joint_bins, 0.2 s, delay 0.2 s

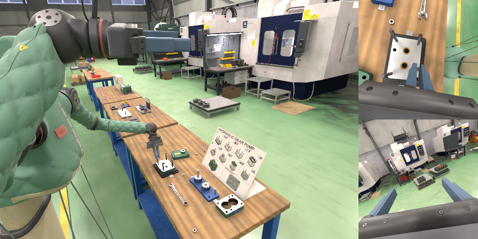R joints 49 79 -1 133 57 -69 -129, 599 -457 873, 100 3 -7, 2 -99 -11, 110. L joints -9 54 -9 120 -107 72 -50, 539 362 95, 12 -49 -86, -97 -24 0, 9. Torso joints 899. Base. Camera 539 -869 881, 13 91 -38, 99 -16 -5

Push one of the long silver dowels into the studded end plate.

128 128 128 128 128 128 128 255 128 128 127 127 127 127 127 0 128 128 128 128
